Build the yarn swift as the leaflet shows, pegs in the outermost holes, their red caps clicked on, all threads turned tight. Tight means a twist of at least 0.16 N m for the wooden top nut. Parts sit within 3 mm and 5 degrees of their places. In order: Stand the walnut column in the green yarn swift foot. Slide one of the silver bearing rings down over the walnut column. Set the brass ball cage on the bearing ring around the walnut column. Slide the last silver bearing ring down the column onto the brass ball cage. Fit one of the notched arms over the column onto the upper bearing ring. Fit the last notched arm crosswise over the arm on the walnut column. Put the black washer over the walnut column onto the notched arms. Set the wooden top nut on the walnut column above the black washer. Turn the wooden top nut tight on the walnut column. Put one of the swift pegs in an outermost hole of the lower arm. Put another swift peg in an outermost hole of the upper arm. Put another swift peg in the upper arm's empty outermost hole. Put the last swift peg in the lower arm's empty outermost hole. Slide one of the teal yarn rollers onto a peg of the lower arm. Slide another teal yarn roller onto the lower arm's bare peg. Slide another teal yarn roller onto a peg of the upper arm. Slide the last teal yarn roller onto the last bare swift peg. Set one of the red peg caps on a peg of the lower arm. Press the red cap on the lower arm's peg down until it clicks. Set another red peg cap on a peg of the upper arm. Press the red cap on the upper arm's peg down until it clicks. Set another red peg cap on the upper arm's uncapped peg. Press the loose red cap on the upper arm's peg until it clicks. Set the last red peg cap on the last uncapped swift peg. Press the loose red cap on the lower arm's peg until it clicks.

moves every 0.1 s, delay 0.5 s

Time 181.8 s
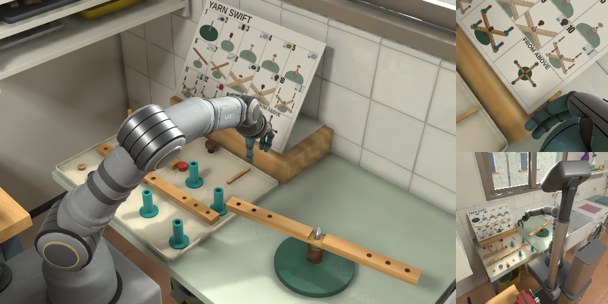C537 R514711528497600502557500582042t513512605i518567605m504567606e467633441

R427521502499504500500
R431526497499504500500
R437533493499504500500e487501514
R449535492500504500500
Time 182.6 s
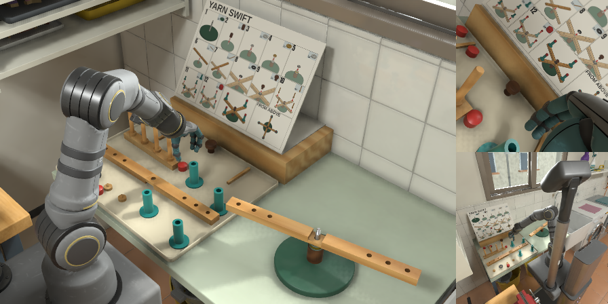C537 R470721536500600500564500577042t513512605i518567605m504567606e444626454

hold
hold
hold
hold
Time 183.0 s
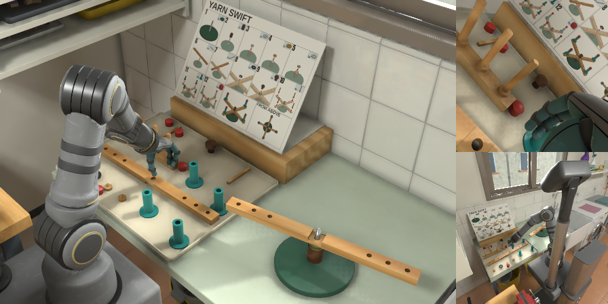C537 R458731534500600500566500575042t513512605i518567605m504567606e444628459

hold
R501500499
R502500499
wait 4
R500507499
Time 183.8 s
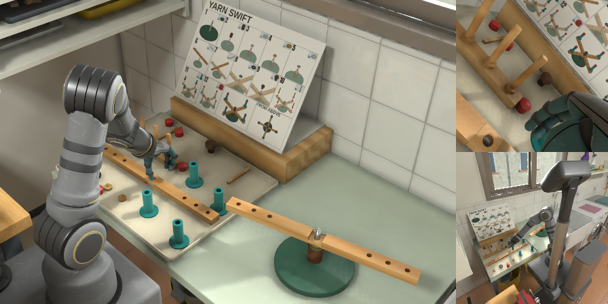C537 R458732534500600500566500575042t513512605i518567605m504567606e445628459

R500514498499499499500
R499522498
R500525499t500503500i500497500m500496500
R500523499500500500500t500505500i500495500m500494500
R500519500i500495500
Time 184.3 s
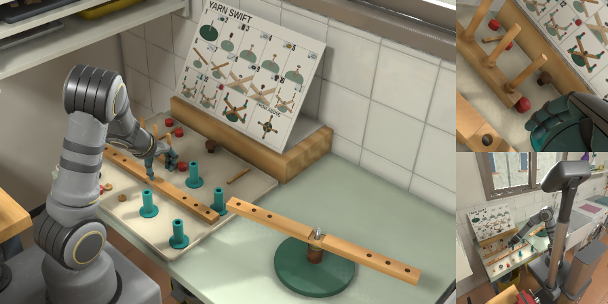C537 R458732534500600500566500575042t513512605i518567605m504567606e445628459

Rt499505500i500495500m500494500
R500506500t499505500i500495500m500494500
R501502499t500505500i500495500m500494500
Rt500502500i500495500m500500499
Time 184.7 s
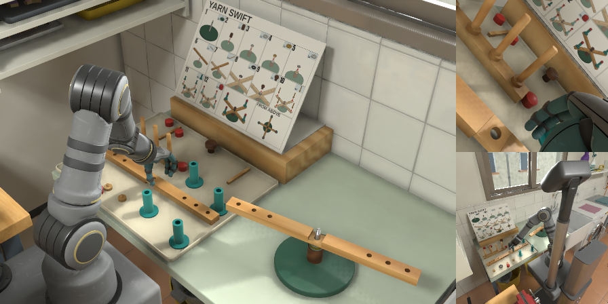C537 R458738534501600499566500575039t513513605i518566605m504565606e448631464

Ri500499500m500498499
Rt501511497i500494498m500495498
Rt502521494i500489496m500491497
Rt502526491i499485495m500490497
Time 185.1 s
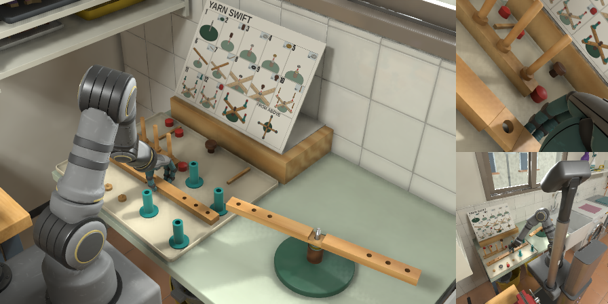C537 R457742534500600500566500575028t513518605i518559605m504559606e449632466

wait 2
R501496500503500503500
R502492499505500506500
R502485499505500507500
R502479499504500505500
R502469498502502503500
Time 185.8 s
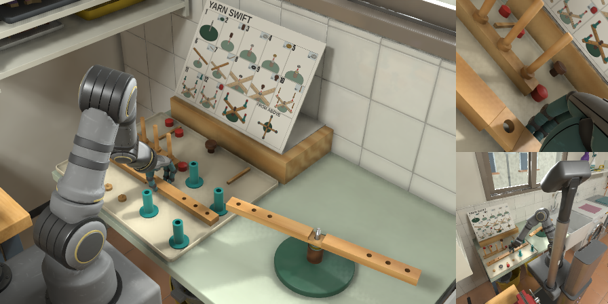C537 R458742533500600500566500575024t513520604i517557605m504557606e449632466

R505459497501504501500
R511446491501511500500
R519438485500517500500
R529437476500522500500
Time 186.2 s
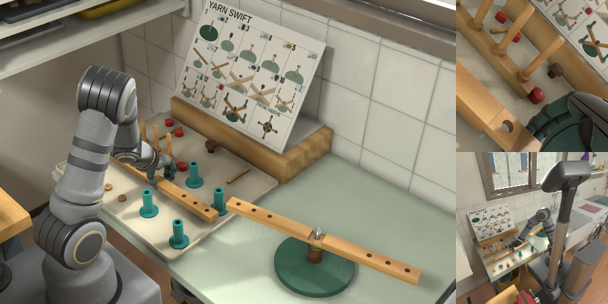C537 R458739533495600504566500575024t513521604i517558605m504558606e448630462

R536441469500524501500
R544450462500525501500
R550458457500525501500
R555467454500526501500
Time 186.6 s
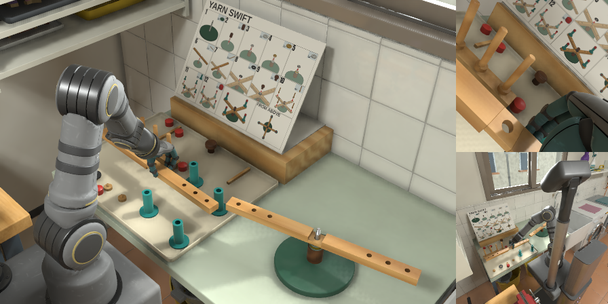C537 R461725532495600506572499569024t513521604i517558605m504558606e440625452

R559474452500526501500
R560481451500526500500
R562486450500526500500
R562491449499526500500
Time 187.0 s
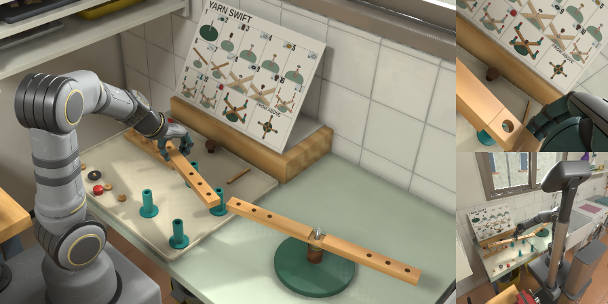C537 R473708522496600507587500549024t513521604i517558605m504558606e429622440

R562495449499525500500
R562498449499525500500
R562501449500525499500
R562504450500526499500
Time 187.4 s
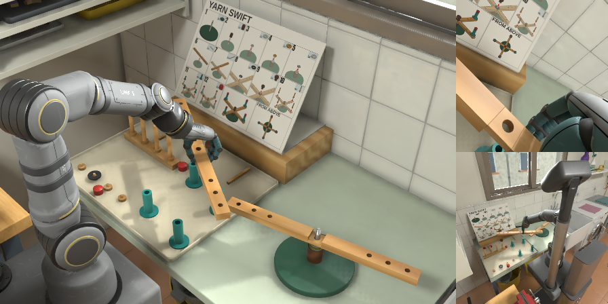C537 R491701507498600508597500523024t513521604i517558605m504558606e426622436

R562507449500526499500
R562510450500526500500t501523492i500485495m500490496
R561512450500525500500
R559516452500525500500
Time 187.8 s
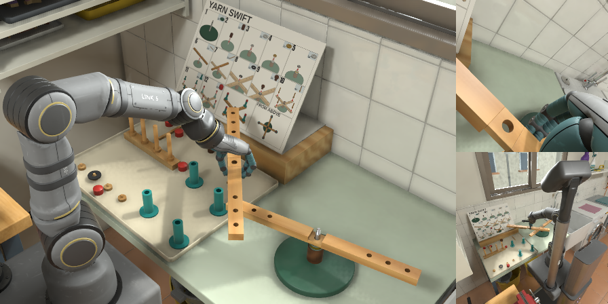C537 R510700492499600508600501497024t513521604i517558605m504558606e431622438

R556519455499523499500
R546520463500517499500
R535518472
R521513483
